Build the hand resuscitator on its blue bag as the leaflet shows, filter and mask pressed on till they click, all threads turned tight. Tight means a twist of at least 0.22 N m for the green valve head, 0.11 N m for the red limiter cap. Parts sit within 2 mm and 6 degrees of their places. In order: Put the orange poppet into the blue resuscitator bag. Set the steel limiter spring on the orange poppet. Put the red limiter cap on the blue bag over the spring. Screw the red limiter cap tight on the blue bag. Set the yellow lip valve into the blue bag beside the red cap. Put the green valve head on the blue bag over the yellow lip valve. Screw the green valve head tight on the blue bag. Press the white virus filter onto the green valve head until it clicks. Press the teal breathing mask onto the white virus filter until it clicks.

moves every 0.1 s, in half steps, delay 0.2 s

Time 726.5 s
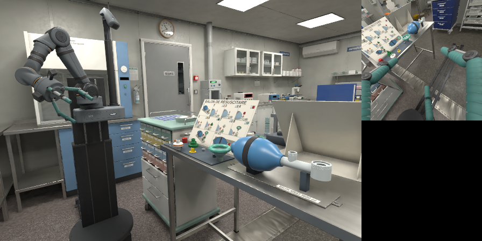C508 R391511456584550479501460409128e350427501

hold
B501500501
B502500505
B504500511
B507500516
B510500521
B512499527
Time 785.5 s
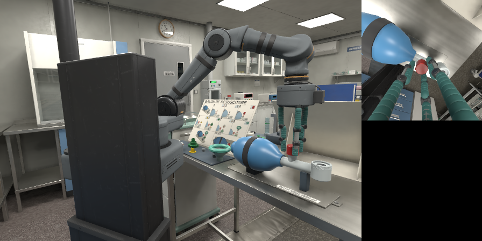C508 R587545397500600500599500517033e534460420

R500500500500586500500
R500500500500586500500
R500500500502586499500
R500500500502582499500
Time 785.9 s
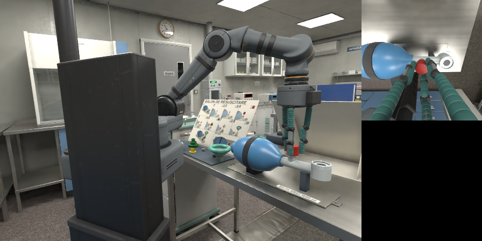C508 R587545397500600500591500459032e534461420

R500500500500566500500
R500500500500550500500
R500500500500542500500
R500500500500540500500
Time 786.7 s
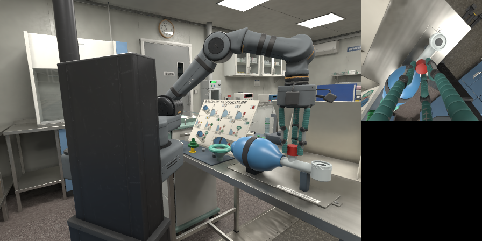C508 R587545396500600500527500404032e534464420

R500500500500500500490
hold
hold
hold
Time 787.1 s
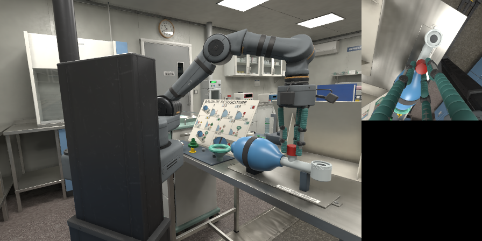C508 R587545396500600500521500402033e534464420

hold
R500500500500498500510
R500500500500498500509
hold
hold
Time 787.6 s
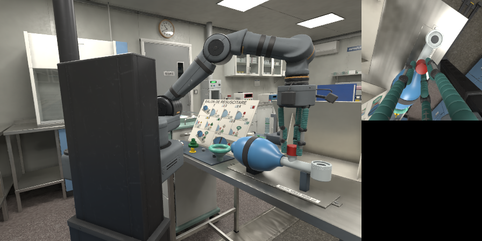C508 R587545397500600500521500402042e534464420

hold
hold
R500480500
R498458501500498500494
R492438512498494494500
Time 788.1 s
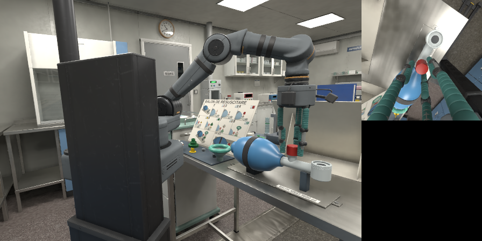C508 R587543396500600500522500402042e534464420

R483430527497488490500
R470440540494482484500
R464460548491478479500
R464476550490476475500
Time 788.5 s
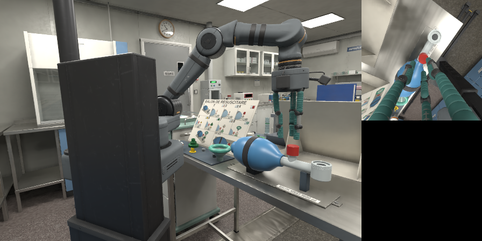C508 R584531401508600498530495405036e523456426

R464484550490474475500
R464490550491474476500
R463494553493476475500
R457498558494474477500
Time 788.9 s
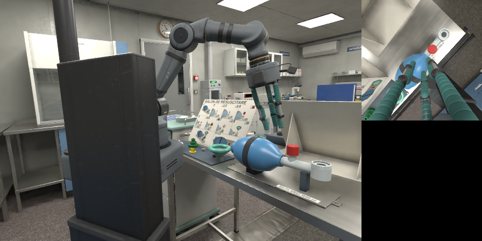C508 R576527412527596493545481413036e500449434

R454500564492470481500
R449508570493468488500
R444516577495464497500
R441520579494462502500
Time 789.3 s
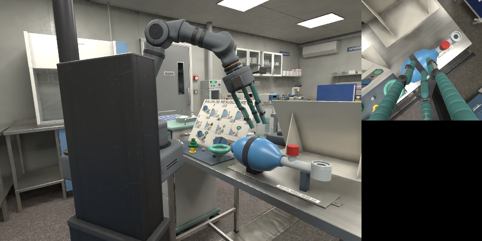C508 R564528428543590497561469427036e479445438

R440524578494464502500
R441528579494464502500
R441530579496462501500
R441532577496462501500
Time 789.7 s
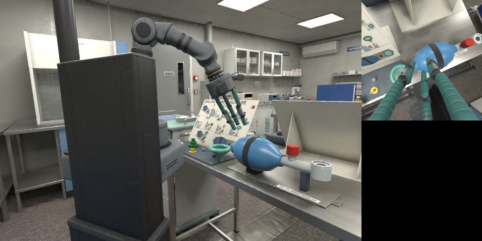C508 R553533443542591504577466445036e467443439

R441532577497462503500
R441532577497462503500
R441534577496464501500
R442534574495464504500
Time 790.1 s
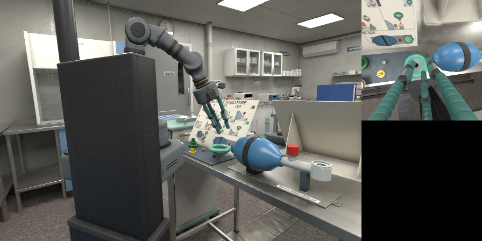C508 R541539460539591512589465470036e462443438

R443532573495466507500
R448530566492468512500
R452528558487470519500
R457528551485472523500
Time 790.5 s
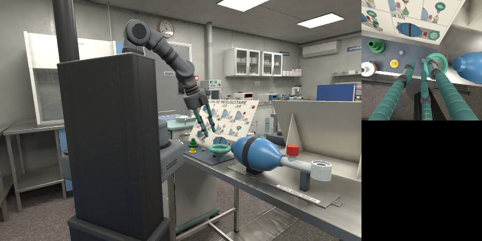C508 R528546475532594516595469496036e462444442

R460528549486474524500
R461530545485476523500
R463534543485476523500
R466544541485478520500
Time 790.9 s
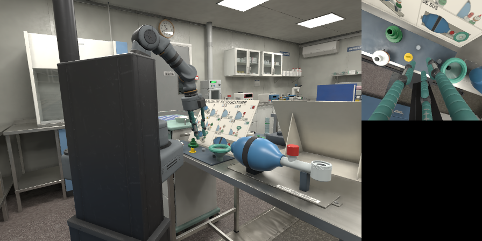C508 R518554487511599507597488520036e470447451

R470552535489482515500
R478550523493488511500e522534536
R489540512e518526522
R495524504
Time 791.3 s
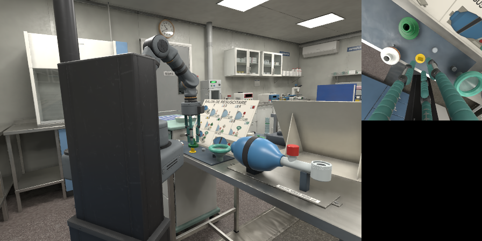C508 R513564493500600499595500532036e477454462

hold
R500500500
hold
hold
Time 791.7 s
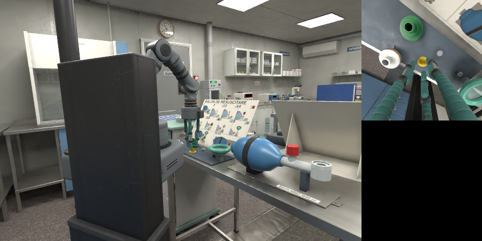C508 R513566494500600500595500532036e478455463

hold
R501510502500498500500
R501518502
R501522502
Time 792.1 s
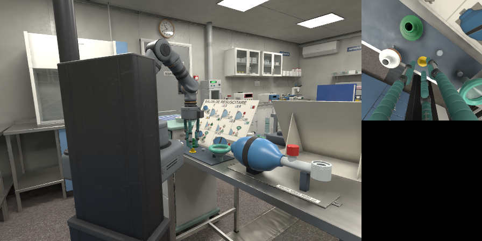C508 R513567494500600500595500532036e479455463

R501520502
R500516500
R499510498
hold
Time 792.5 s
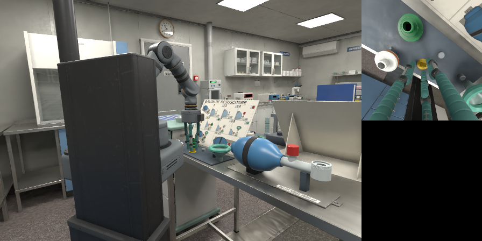C508 R513571494500600500595500532036e480457465

hold
R500500500500500500473
hold
hold
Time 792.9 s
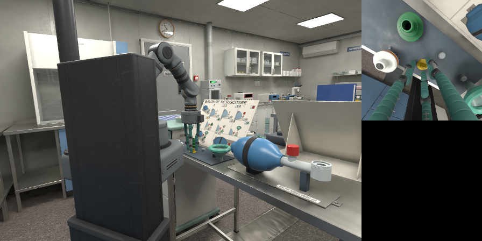C508 R513571494500600500595500532034e481457465

hold
hold
hold
R500498500
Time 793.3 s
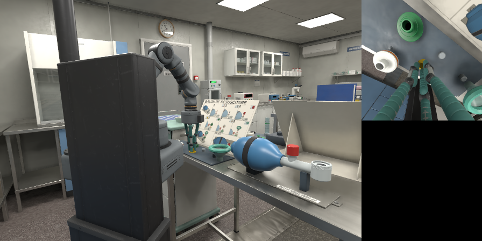C508 R513571494500600500595500532012e481457465

R500488500500500500496
R500476500
R502464499
R500456500
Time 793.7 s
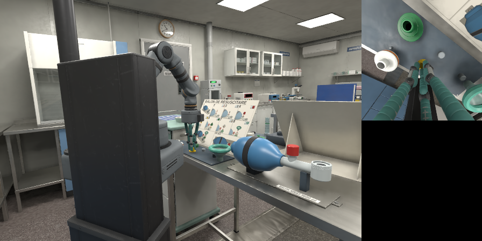C508 R513568494500600500595500532012e480456464

R500464500
R501476502
R501490502
hold
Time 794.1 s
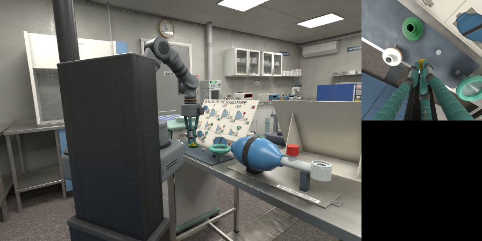C508 R513561494500600500595500532012e477453462

hold
hold
R503480495502500499500
R510458487502500496500
R527446467508502488500
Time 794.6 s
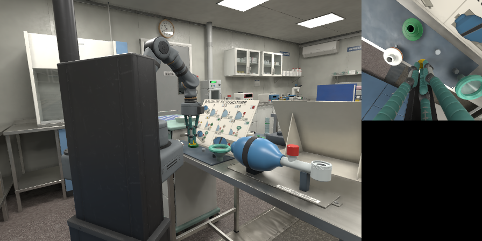C508 R513561494500600500595500532012e476452461

R542446450515504480500
R552452437517506473500
R555462432515506467500
R560470428511506466500
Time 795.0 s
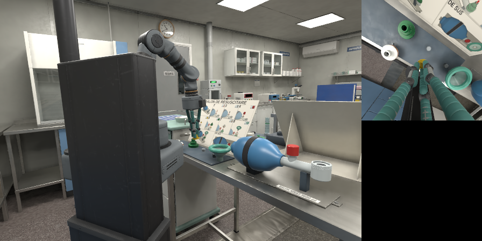C508 R521548484514598510594483529012e468446449

R564470424507508468500
R568470416499508477500
R570472412493508485500
R570472412491510492500e518502490
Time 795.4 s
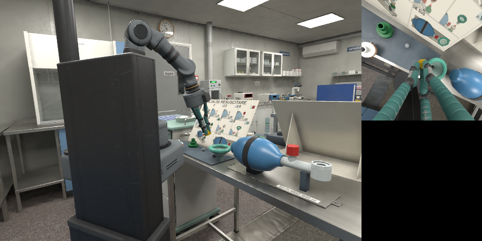C508 R533542470534593516590463523012e461443439

R569472410489510496500e528504493
R566474410487510497500e534504498
R569474410487510497500
R569476410489508496500
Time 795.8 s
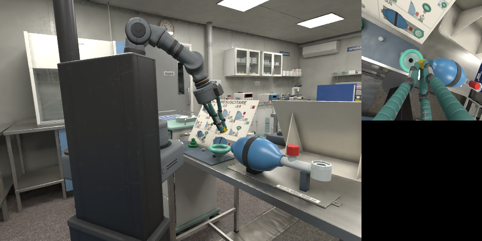C508 R547536450540591508589459520012e466443438

R567478409490508498500
R566480410490510498500
R567480409490510498500
R567484411490508498500
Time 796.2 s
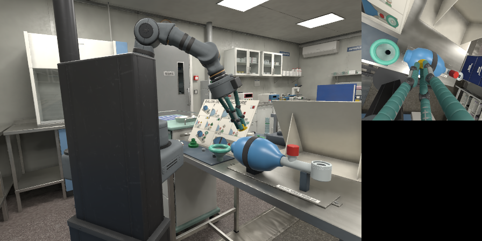C508 R561531431541591498590460517012e477445437

R567488409492508499500
R567494409493508504500
R567500411495508509500
R562508418501506520500
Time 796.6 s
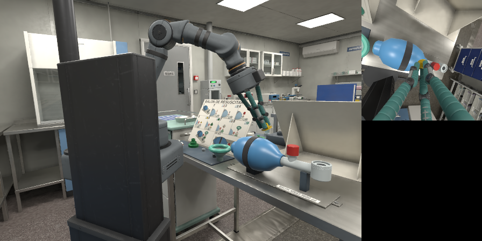C508 R577528409540591489591462514012e493448434

R554514424506506529500
R550518428511506532500
R546526434512506534500
R543538439514504530500
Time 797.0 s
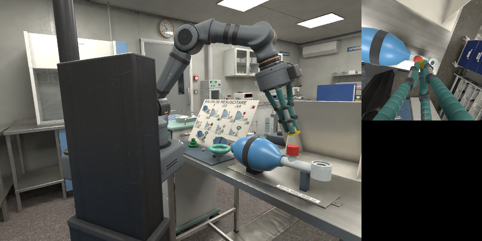C508 R589530392520598491598481509012e521456424

R537550447513504525500
R522550464510504515500
R510542481505502506500
R502524496
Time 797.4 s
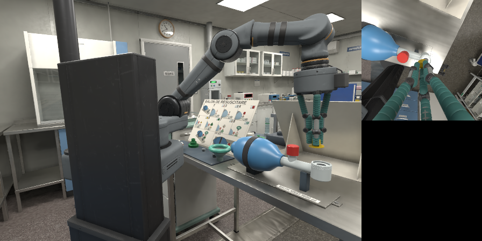C508 R597539382501600499600499505012e545466409

hold
hold
hold
hold
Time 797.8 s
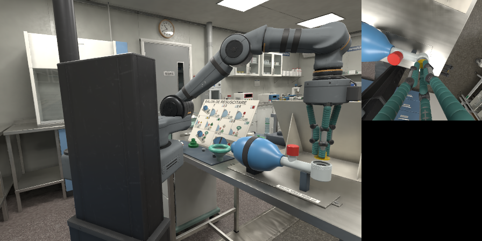C508 R597543380500600500600500505012e546468409

R500502500
R500504500
R500508500
R500510500
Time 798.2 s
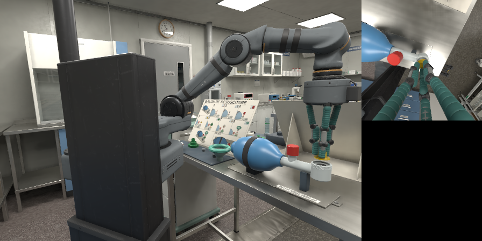C508 R597544380500600500600500504012e546468408

R500510500
R500508500
R500508500
R500508500
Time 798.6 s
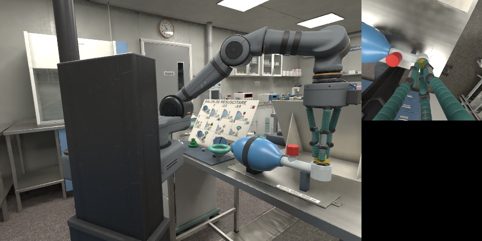C508 R597545380500600500600500504012e546469408

R500510500
R500510500
R500508500
R500506500
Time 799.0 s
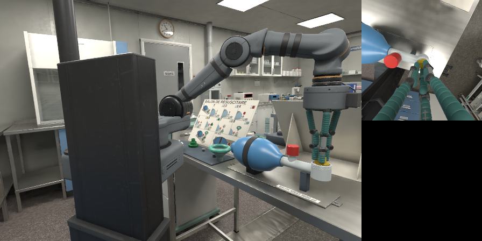C508 R597548380500600500600500505012e546470409

R500504500
R500506500
hold
R500500500
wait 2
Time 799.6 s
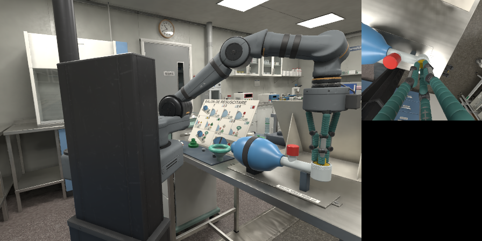C508 R597548380500600500600500504012e546470409

hold
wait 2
R500500500500500500517
hold
hold
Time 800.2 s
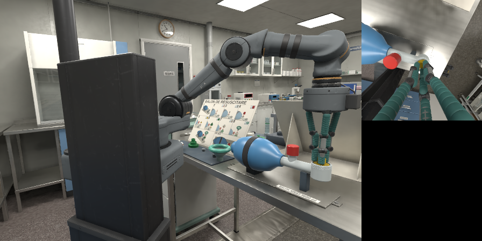C508 R597548380500600500600500504013e546470409

hold
hold
hold
hold
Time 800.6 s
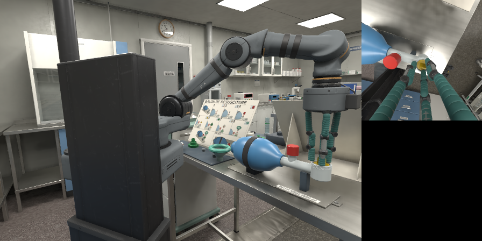C508 R597548380500600500600500505029e546470409

hold
R500480500
R498458504499498498500
R491440518496496493500
R481436536493492488526
R469444554489486480500
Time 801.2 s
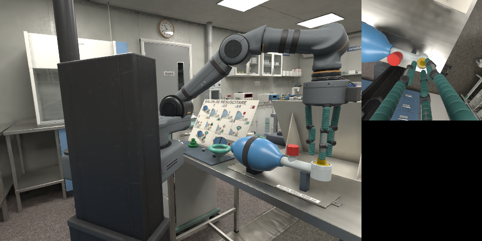C508 R597540382502600499600498506029e543466411

R465460562487484475500
R464472563487484469500
R464478563487482469500
R462484570489482470500
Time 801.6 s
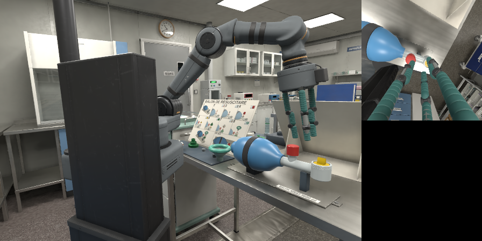C508 R590531394522597491596480518048e520456425

R459488580491480474500
R453492588495478481500
R448496592498478491500
R445502594499476498500
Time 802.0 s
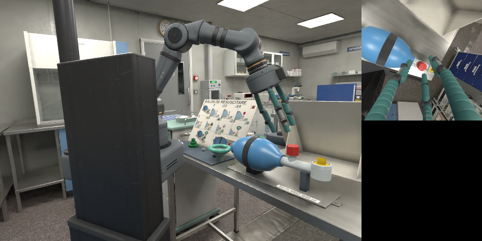C508 R581528411542590490587463533055e495449434

R446506596500476503500
R445510597501476504500
R446512596503476503500
R445516594503476503500
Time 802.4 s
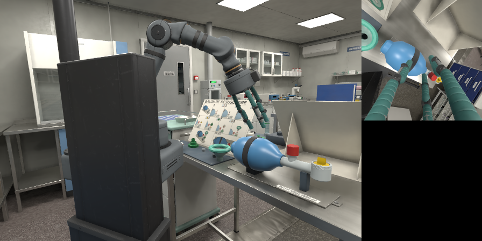C508 R569529431544590497580463548055e481446438

R445518594503476503500
R445518594503476503500
R445518594503476503500
R445520594504476502500
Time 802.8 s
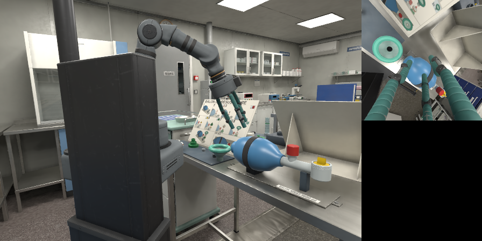C508 R558533451542591506571463561055e472444441

R444522593504476502500
R444522593504476502500
R445522594504476502500
R445524594504476502500e490510510
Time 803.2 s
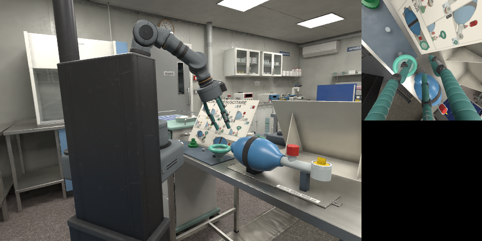C508 R546537472539591515559463572055e467444443

R444524593503476503500
R444524590498476510500
R447524587493476516500
R454526579487480521500
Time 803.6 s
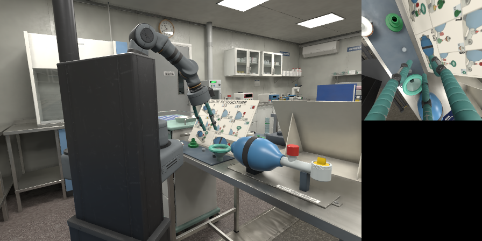C508 R534542491533592521547464581055e467446447

R455524571482482525500
R457526564480482526500
R460530559481482524500
R463538556481484521500
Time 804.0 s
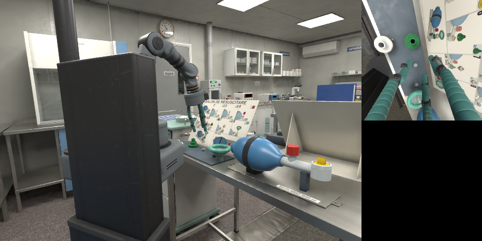C508 R524548507514598512539483590055e475451461

R467546551484488518500
R477546535490494510500
R488540517497498505500
R495522507
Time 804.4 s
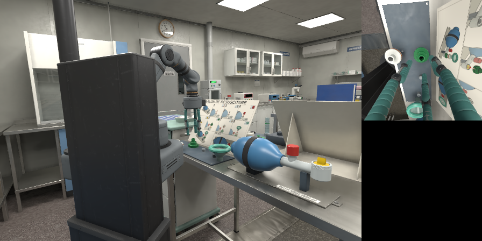C508 R517558518501600499532501595055e482459476

hold
hold
hold
R500514500
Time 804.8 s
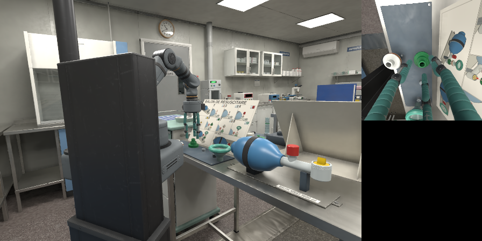C508 R516560519500600500532500595055e483461477

R502530499
R502536499
R500532500
R500522500
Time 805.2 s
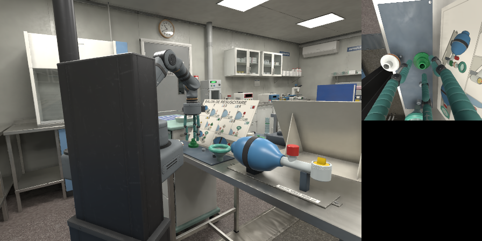C508 R517565518500600500532500595055e484463478

R500514500
hold
hold
hold
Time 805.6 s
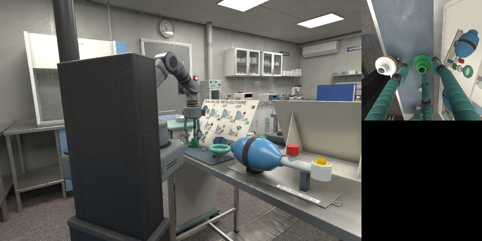C508 R516568518500600500532500595055e484465479

R500500500500500500473
hold
hold
hold
hold
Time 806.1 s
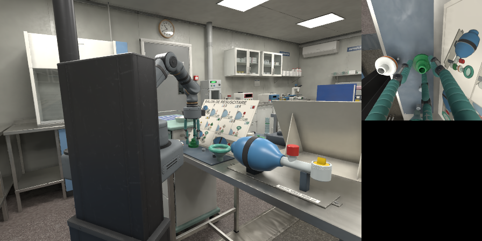C508 R516568518500600500532500595041e484464479

hold
hold
hold
R500494500500500500490
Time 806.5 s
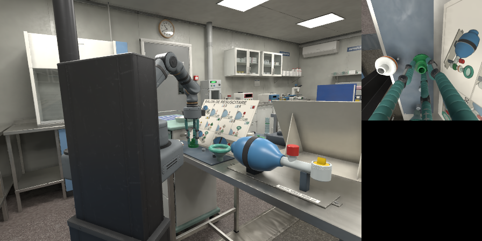C508 R516568518500600500532500595035e484465479

R500482500
R500470500
R500458500
R500458500
